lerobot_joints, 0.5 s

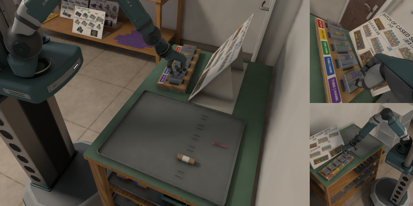R joints -33 36 113 -7 0, 517 318 69, 0 0 -100, 84 55 0, 5, tips 15 32 125, 16 60 125, 6 44 74. Torso joints 627. Base. Camera 712 -539 694, -24 69 -68, 95 33 0
{"j1.pos": -33.2, "j2.pos": 36.0, "j3.pos": 113.3, "j4.pos": -6.6, "j5.pos": -0.1, "grip.pos": 5, "thumb_x.pos": 15.1, "thumb_y.pos": 32.0, "thumb_z.pos": 124.7, "index_x.pos": 15.6, "index_y.pos": 60.0, "index_z.pos": 125.3, "middle_x.pos": 6.4, "middle_y.pos": 43.5, "middle_z.pos": 74.0, "t1.pos": 627.2, "forward.pos": 0.0, "left.pos": 0.0, "turn_left.pos": 0.0}

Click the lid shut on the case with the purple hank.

{"j1.pos": -33.5, "j2.pos": 36.0, "j3.pos": 113.1, "j4.pos": -6.3, "j5.pos": 0.0, "grip.pos": 5, "thumb_x.pos": 15.4, "thumb_y.pos": 32.5, "thumb_z.pos": 124.7, "index_x.pos": 15.6, "index_y.pos": 61.1, "index_z.pos": 125.7, "middle_x.pos": 6.4, "middle_y.pos": 43.4, "middle_z.pos": 73.9, "t1.pos": 626.4, "forward.pos": 0.0, "left.pos": 0.0, "turn_left.pos": 0.0}
